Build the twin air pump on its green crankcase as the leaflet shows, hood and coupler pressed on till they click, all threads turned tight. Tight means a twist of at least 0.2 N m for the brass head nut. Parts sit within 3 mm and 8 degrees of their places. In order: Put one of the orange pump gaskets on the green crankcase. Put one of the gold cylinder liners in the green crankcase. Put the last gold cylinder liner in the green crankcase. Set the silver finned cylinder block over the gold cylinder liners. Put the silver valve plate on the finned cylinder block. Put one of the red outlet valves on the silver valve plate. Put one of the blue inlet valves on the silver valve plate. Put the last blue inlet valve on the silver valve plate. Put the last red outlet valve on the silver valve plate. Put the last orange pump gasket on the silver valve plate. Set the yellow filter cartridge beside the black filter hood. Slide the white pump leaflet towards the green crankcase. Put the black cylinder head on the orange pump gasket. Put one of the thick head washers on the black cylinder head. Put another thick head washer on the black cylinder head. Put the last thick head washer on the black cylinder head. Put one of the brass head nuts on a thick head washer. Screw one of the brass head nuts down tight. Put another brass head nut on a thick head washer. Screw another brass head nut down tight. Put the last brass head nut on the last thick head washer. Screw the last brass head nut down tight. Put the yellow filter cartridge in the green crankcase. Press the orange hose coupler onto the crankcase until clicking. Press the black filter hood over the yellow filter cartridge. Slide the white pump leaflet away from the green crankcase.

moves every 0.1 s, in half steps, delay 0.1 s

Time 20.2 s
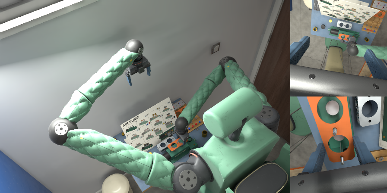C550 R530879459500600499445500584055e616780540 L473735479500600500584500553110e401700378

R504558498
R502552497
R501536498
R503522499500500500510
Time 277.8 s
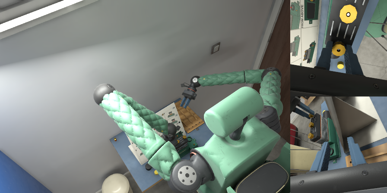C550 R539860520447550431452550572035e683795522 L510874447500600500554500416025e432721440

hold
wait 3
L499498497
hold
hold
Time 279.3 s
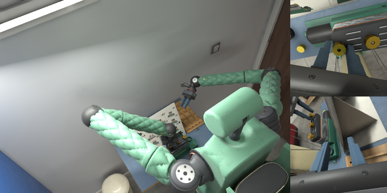C550 R539860520447550431452550572035e684795522 L510873447500600500598500522032e413742425

Re488506504 L499498497500388500500e466570453
L498498496502388501500
L499498497502388501500e478564461
L499500497500390500500
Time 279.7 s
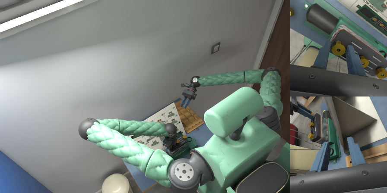C550 R539860520447550431452550572035e683795522 L510873446500600500551500586032e406756415

L499498497500388500500e482562459
L501498496500390500500
L499498497502388501500e490558464
L499500497502388501500
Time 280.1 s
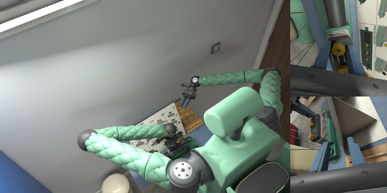C550 R539860520447550431452550572035e683795522 L510873446500600499473501596032e402769406

L499498497503390499500e493554464
L501498496501392498500
L499498497500390500500e498554467
L499500497500388500500
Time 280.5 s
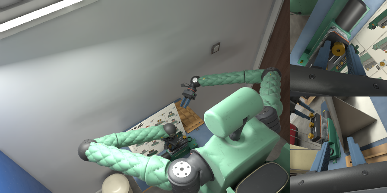C550 R539860520447550431452550572035e683795522 L510873446500600500412500548032e400782398

L501498498500388500500e505552472
L499498497500390500500
L499498497502390501500e506550470
L499500497502388501500
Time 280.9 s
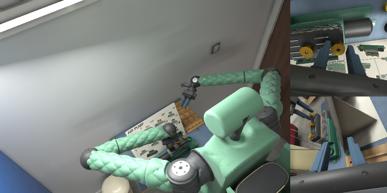C550 R539860520447550431452550572035e683795522 L510873447500600499405500469032e401793391

L499498497500390500500e509550472
L499500497500390500500
L499500497500388500500e512550472
L501498496500396500500
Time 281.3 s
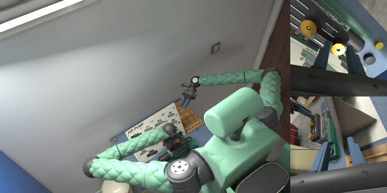C550 R539860520447550431452550572035e683795522 L510873447500600500456500410032e402804384

L501498496500432500500
hold
L499498497502496501500
L499498497502500501468
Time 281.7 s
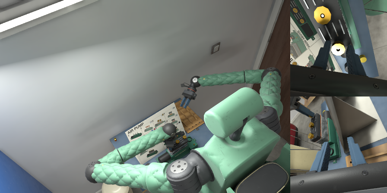C550 R539860520447550431452550572035e683795522 L510873446500600500495500400032e404811379

hold
hold
L499498497
hold
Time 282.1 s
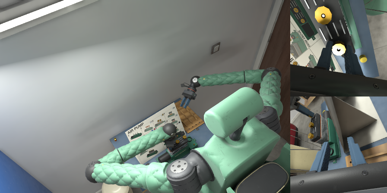C550 R539860520447550431452550572035e683795522 L510873447500600500495500400024e404811379

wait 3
L501498496500544500500e495474518
L501498496500588500500
L501498496500608500500e488446535
L501498496500610500500
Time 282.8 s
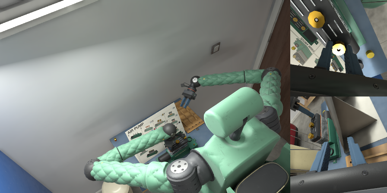C550 R539860520447550431452550572035e683795522 L510873447500600500466500406024e403807382

L501498496500608500500e491448535
L501498496500608500500
L499498494500608500500e495446535
L499498494500610500500
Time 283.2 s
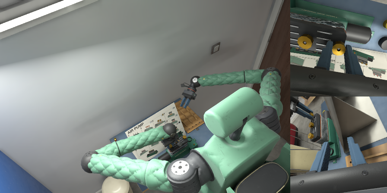C550 R539860520448550431452550572035e683795522 L510873447500600500410500457024e401796388

L499498494499610502500e500446539
L499498494500610500500e502444537
L499498494500608500500
L499498494500606500500e505442539
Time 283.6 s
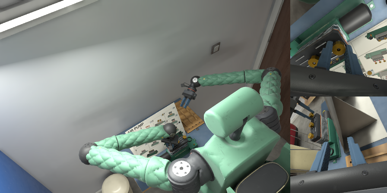C550 R539860520447550431452550572035e683795522 L510873447500600500406500535024e400785396

L499498494500610500500
L499498494502606501500
L498498496502608501500e512444539
L498498496502610501500
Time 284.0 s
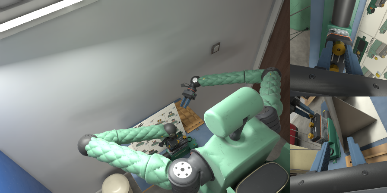C550 R539860520448550431452550572035e683795522 L510874447501600500457500590024e401774403

L498498496502608501500e518434546
L498498496502608501500
L498498496502608501500
L498498496502608501500e526436547
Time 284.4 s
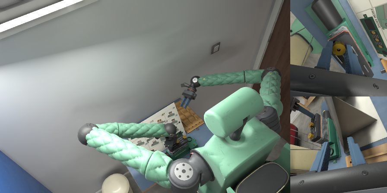C550 R539860520447550431452550572035e683795522 L510874447501600500534500594024e404761411

L498498496502606501500
L499498497502608501500
L499498497502608501500e537432549
L499498497502608501500
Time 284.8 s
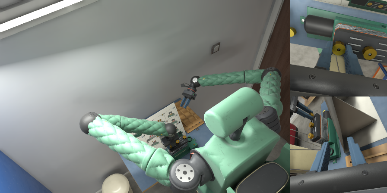C550 R539860520448550431452550572035e683795522 L510874446500600500590500543024e410748420

L499498497500608500500
L499498497500606500500e556432552
L499498497502606501500
L501498498502600501500
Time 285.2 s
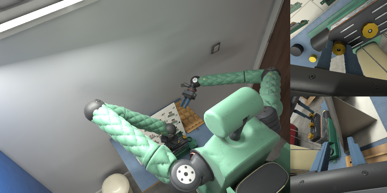C550 R539860520448550431452550572035e683795522 L510874446500600500594499466024e419734430

L501498498502566501500
L502498497502526501510
L501498496500504500508
hold
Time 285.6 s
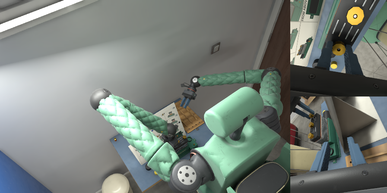C550 R539860520448550431452550572035e683795522 L510874446500600500568500426024e427725437

L501498498
hold
hold
hold
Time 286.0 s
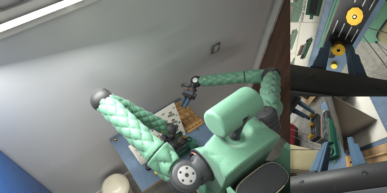C550 R539860520447550431452550572035e684795522 L510874447500600499567499426032e427725437

L499498497502454501500e477526484
L499498497500410500500
L497500493500390500500
L496500495500390500500e448572453
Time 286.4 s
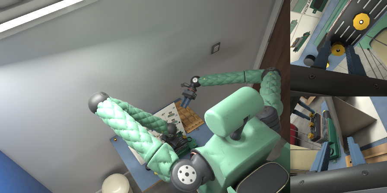C550 R539860520447550431452550572035e683795522 L510873447500600500587500451032e422731433

L499500497500388500500
L501498498502388501500e460568456
L502498497502390501500
Re489510502 L501498498500388500500e466568453
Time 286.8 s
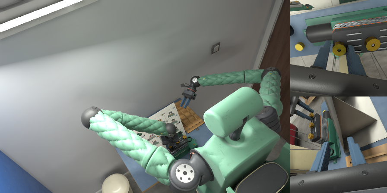C550 R539860520448550431452550572035e684795522 L510874446500600499596500528032e411746422

L499498497501388498500
L498500496501388498500e475566454
L498500496500388500500
L499498497500390500500e486558464
